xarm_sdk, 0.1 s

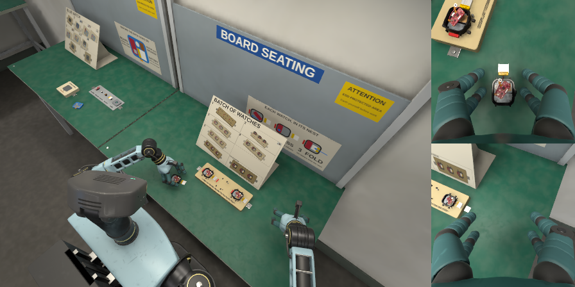R 483 -326 985, 52 25 -82, 43 -90 -1, 87, tips 19 -52 131, 19 52 131, -19 52 131, -19 -52 131. L 373 189 847, 14 -51 -85, -96 -27 0, 60, tips 19 38 131, 19 -38 131, -19 -38 131, -19 38 131. Base. Camera 63 -309 1891, 46 38 -81, 64 -77 0
right.set_servo_cartesian([482.6, -325.9, 984.9, -179.6, -34.8, 25.0])
right.set_gripper_position(665)
right.move_thumb(18.6, -51.9, 131.3)
right.move_index(18.6, 51.7, 131.2)
right.move_middle(-18.6, 52.1, 131.0)
right.move_ring(-18.6, -51.7, 130.9)
left.set_servo_cartesian([372.6, 189.3, 846.7, 179.9, -32.1, -74.3])
left.set_gripper_position(453)
left.move_thumb(18.6, 37.8, 131.1)
left.move_index(18.6, -38.0, 131.4)
left.move_middle(-18.6, -38.0, 131.4)
left.move_ring(-18.6, 38.0, 131.4)
base.move(0.0, 0.0, 0.0)

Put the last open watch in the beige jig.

right.set_servo_cartesian([482.6, -325.8, 984.9, -179.6, -34.8, 25.0])
right.move_thumb(18.6, -51.6, 131.2)
right.move_index(18.6, 52.0, 131.1)
right.move_middle(-18.6, 51.7, 131.0)
right.move_ring(-18.6, -51.0, 131.1)
left.set_servo_cartesian([372.8, 189.7, 839.4, 179.9, -32.1, -74.3])
left.set_gripper_position(458)
left.move_thumb(18.6, 38.1, 131.1)
left.move_index(18.6, -38.4, 131.5)
left.move_middle(-18.6, -38.4, 131.5)
left.move_ring(-18.6, 38.4, 131.4)
base.move(0.0, -0.2, 0.0)
